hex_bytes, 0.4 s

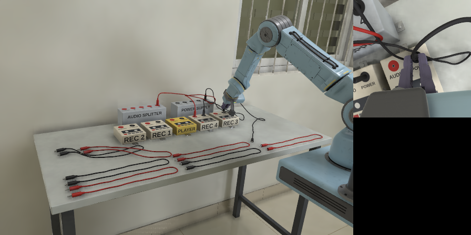R 263 444 1449, -18 77 61, 95 -1 30, 10. Base. Camera 519, 2 33 94, 100 -5 0

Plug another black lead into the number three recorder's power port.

7BA7FD855800800800FE5800800800
